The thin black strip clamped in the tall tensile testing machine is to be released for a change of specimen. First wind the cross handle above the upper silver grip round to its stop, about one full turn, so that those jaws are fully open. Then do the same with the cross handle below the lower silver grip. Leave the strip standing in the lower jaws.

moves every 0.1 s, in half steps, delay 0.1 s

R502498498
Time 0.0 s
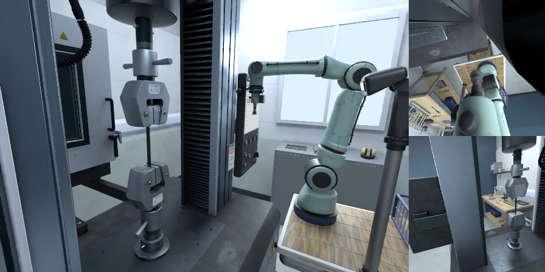C512 R562523491500600500550500586040e646482450

R503492490501502508500
R505484478501502520500
R506476468502504530500
R505472462500504536500
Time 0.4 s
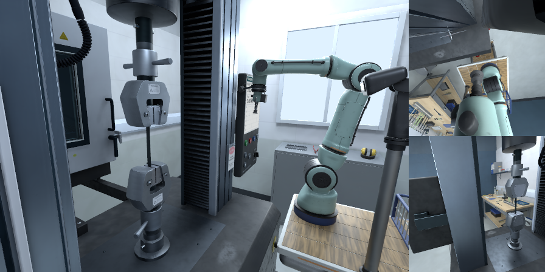C512 R562520487487599501551506586040e653484447

R503472460501504538500
R503472460501504538500
R503472460501502538500
R503470460501502538500
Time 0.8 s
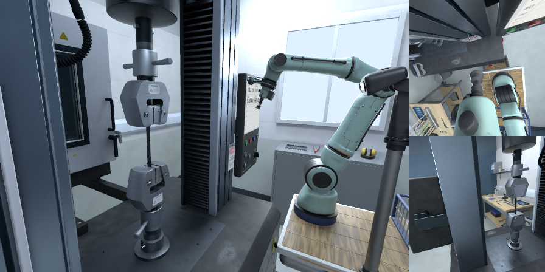C512 R563514478459591502550520584040e667489442

R503470462501502538500
R501470462501500538500
R499470460501498538500
R499472460499498538500
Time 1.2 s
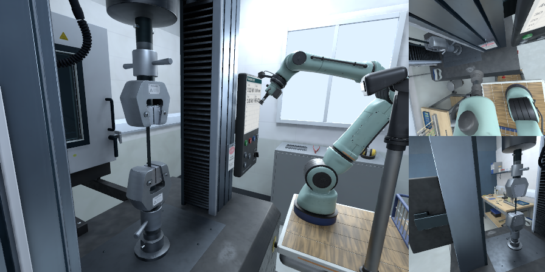C512 R562508469435576503542533584040e679496437

R499472462499498538500
R497470462501498538500
R497470462501498538500
R495468460499496538500
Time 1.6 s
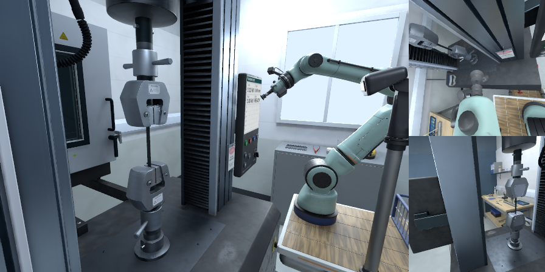C512 R562501461416554502530543585040e688503434

R493468460499496538500
R491470462499496538500
R489470463499494538500
R487468463499494538500
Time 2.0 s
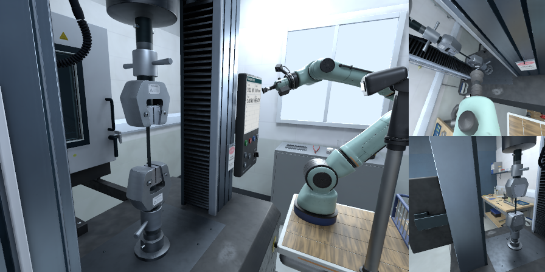C512 R559495453404528498513551585040e694507433

R485468461499492538500
R481468461496492536500
R477468461496492536500
R473470460496490536500
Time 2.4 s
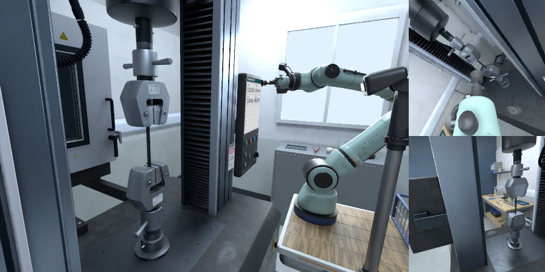C512 R555488445400500493494553584040e695507437

R467470460494488536500
R459468459490488537500
R449470457488486535500
R439474456486484533500
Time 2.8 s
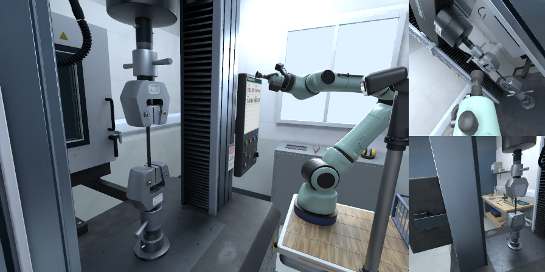C512 R546481436405473485472554579040e685497452

R429480453482484529500
R418486449478482524500
R410494448473482520500
R406500446469484516500
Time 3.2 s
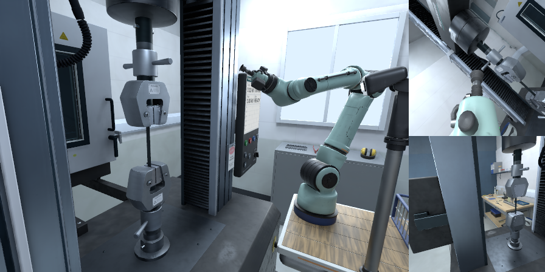C512 R525478424415451480451561563040e659485460

R406506444467486510500
R408512442466488506500
R412516440466492502500
R416520438466496500500
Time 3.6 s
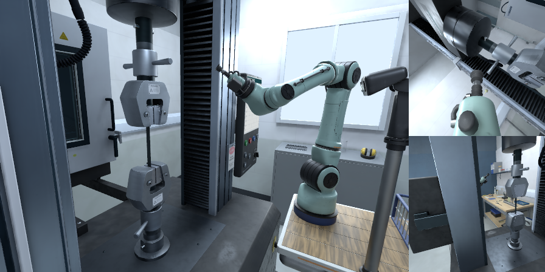C512 R507481413418444486445571544040e630480455

R419522433466498498500
R421524431468500496500
R429524433470504496500
R438522440474506496500
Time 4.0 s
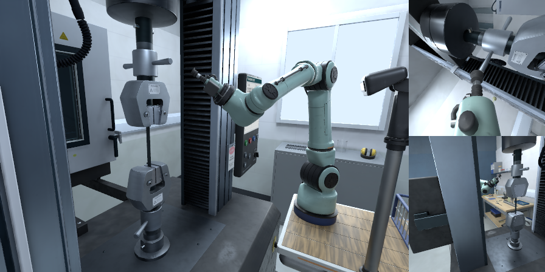C512 R489486399417445501447581525040e604484446

R454518449480506497500
R470512464486504497500
R485506479492502499500
hold
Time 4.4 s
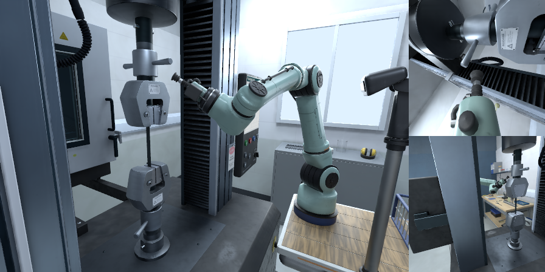C512 R481489391416447511449584517040e592488440

hold
R504496500
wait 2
R506494500
hold
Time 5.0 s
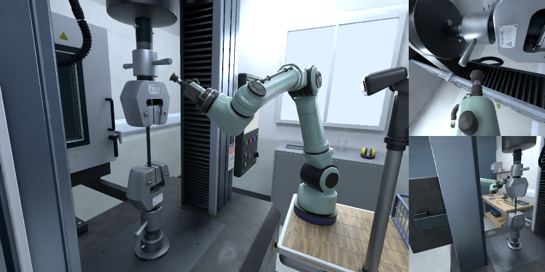C512 R481489390416447510449584517040e592488440

hold
hold
R492490501
R476482502
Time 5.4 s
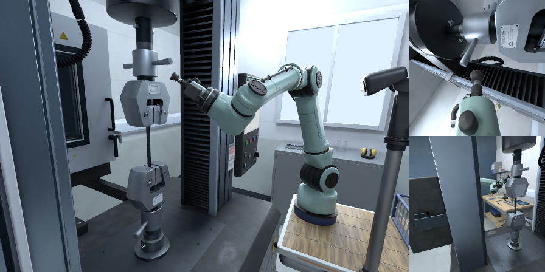C512 R480488390416447510449584517040e592488440

R458472505
R446464506
R446464508
R460466509
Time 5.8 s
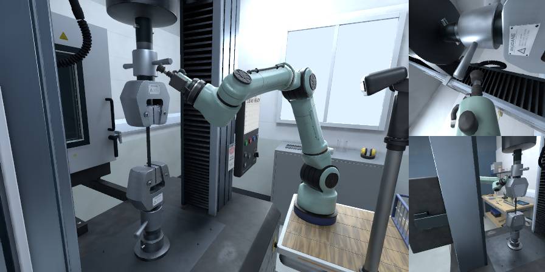C512 R469482391416447511449584517040e585491439

R489470513502500500500
R516476523506498502500
R537478542514494503500
R544480563520490505500
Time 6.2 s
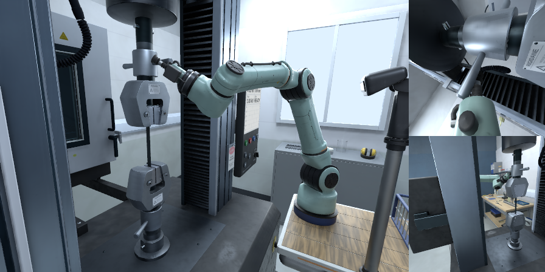C512 R470477397416446506448583521040e590489442

R535478580522490507500
R518476589524490506500
R492480591524490506500
R470486584523490508500
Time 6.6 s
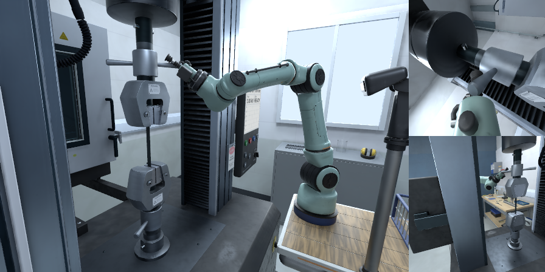C512 R473473415419442489442575530040e600484450

R449492570521490511500
R439494552519488511500
R444498534515488509500
R461500517508492505500
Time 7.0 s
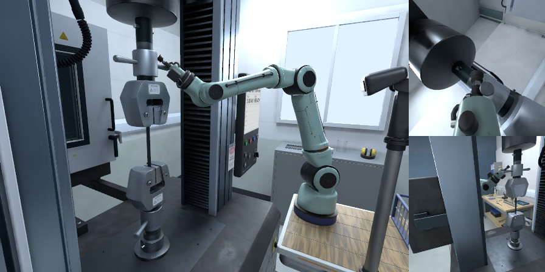C512 R461471427425439475434567535040e591487454

R498502502502500502500
R534504492494506496500
R560506472487508493500
R573512457483510491500
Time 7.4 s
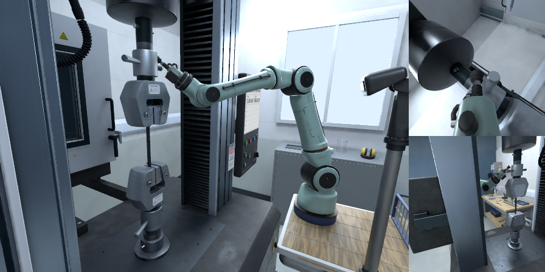C512 R466473425423440479437569535040e595486453

R572518437479510491500
R559524422477510492500
R536530411477510492500
R512532409477510492500
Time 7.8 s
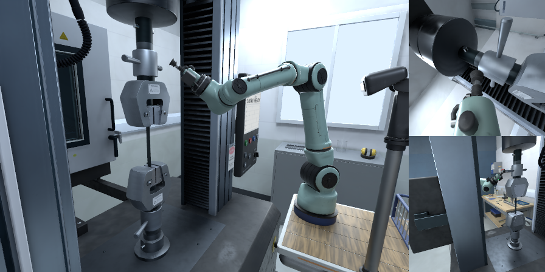C512 R478478409418443495444578527040e601484449

R486532411476510494500
R466530414474512494500
R445524428474512496500
R430516441476512498500
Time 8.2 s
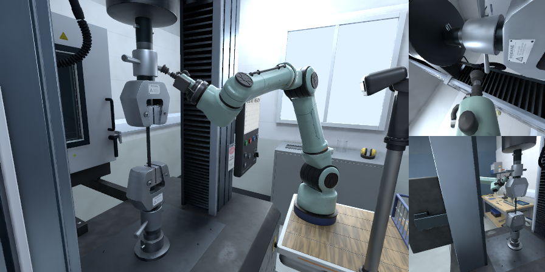C512 R470485391416447513449585516040e585492439

R413508460476512500500
R404502478476512502500
R404498502476512504500
R413492522478512503500
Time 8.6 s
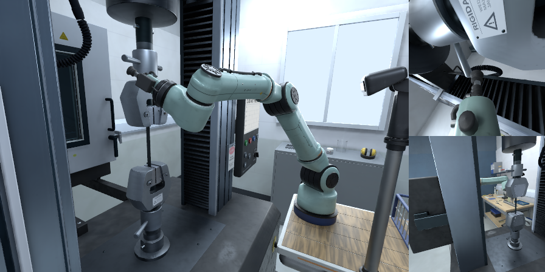C512 R449487386418451531450587504040e564509427

R440482532484512503500
R466472534488512505500
R492464529
R513464515502498502500
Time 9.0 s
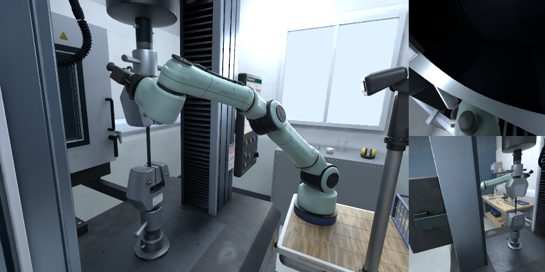C512 R440483391422454542449586500040e555520421

R538468497510488499500
R557482480518484497500
R577490481524484496500
R594492490526484498500
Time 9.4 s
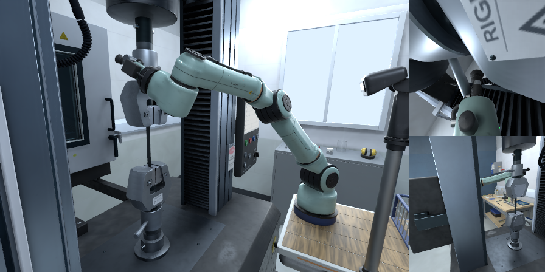C512 R450479389418451529450586506040e566506429

R601488513528484500500
R594486534528486500500
R580480555528488502500
R563476572528488504500
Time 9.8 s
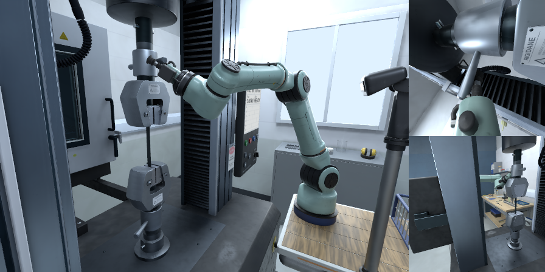C512 R469478395416446508448583519040e587490442

R544472583526488504500
R520472591526490506500
R492478591525490508500
R470486588523490508500
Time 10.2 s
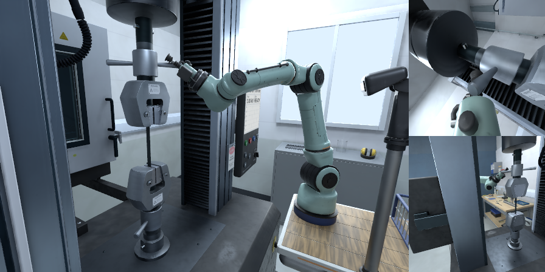C512 R473473414419442490442575530040e599484451

R451492573523490508500
R440494556521488511500
R448498534515488509500
R465500514511492507500
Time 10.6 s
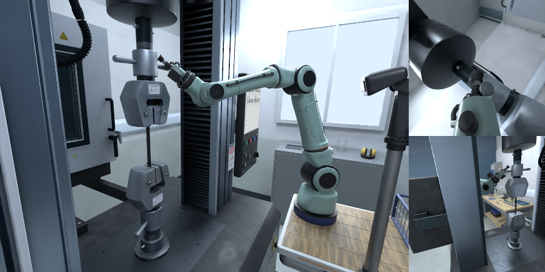C512 R462472427425439475434567535040e591487455

R484500503
R494500500502498502500
hold
hold
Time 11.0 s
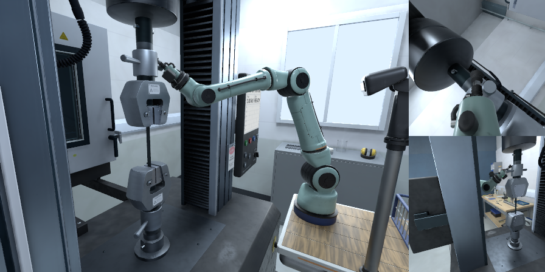C512 R460472427426439472433565536040e589488455

R516500497496504498500
R534502492492508495500
R558506474485508493500
R573514455481510491500
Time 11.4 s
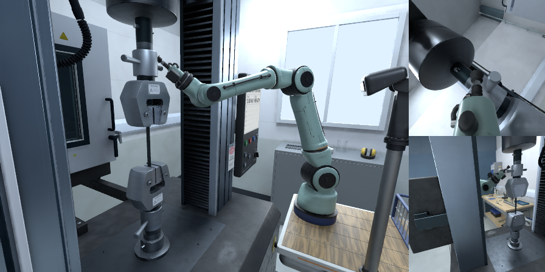C512 R466473425423440479437569534040e595486454

R572520433479510489500
R557526420477510490500
R532530412477512492500
R510532405476512494500
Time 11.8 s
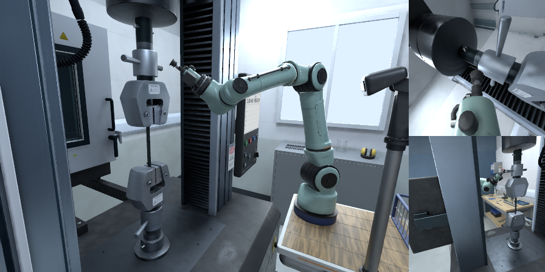C512 R478479408418443496444579527040e600484449

R484532409474510494500
R462528416474510494500
R441522428476512496500
R424516443476512500500
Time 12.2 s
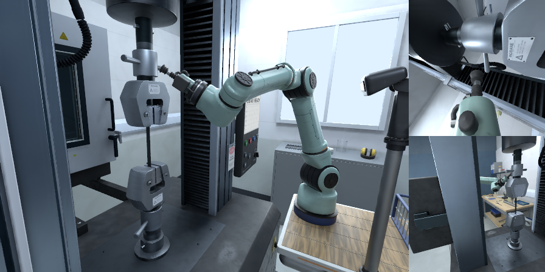C512 R467486389416448516450585514040e583492439

R407508462474512502500
R399502483474512502500
R404498508476512502500
R420490525480512503500
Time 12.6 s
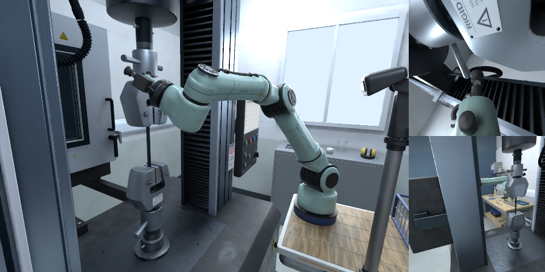C512 R448487386418452532450587503040e562510427

R446476536486512505500
R474468534490510503500
R502462526496504502500
R521464511504496502500
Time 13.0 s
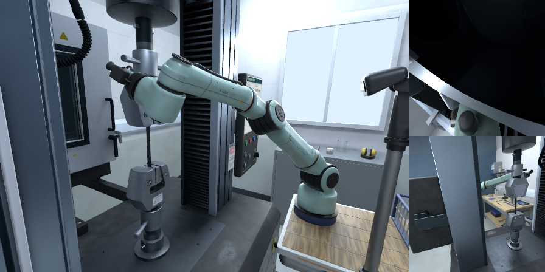C512 R440482392422454542449586500040e556519422

R545472491514488499500
R567486475522482497500
R587492484526482496500
R600490501528484498500
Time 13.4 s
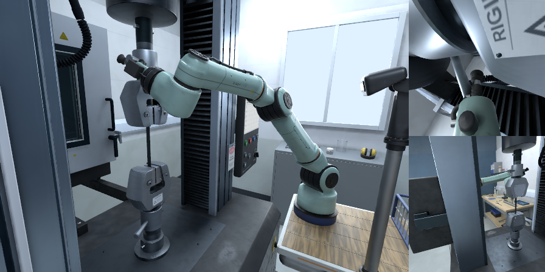C512 R453479389417450526450586507040e568503432

R598488523526488500500
R583484541524490500500
R557484540520492501500
R534484530514494501500
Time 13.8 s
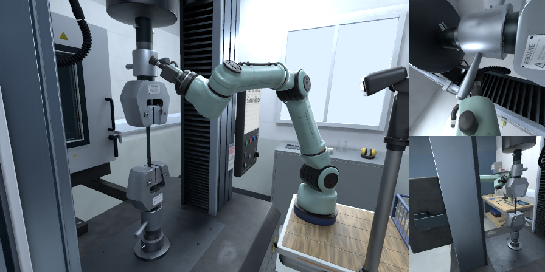C512 R469478395416446509448583518040e586490443

R515490515
hold
hold
hold
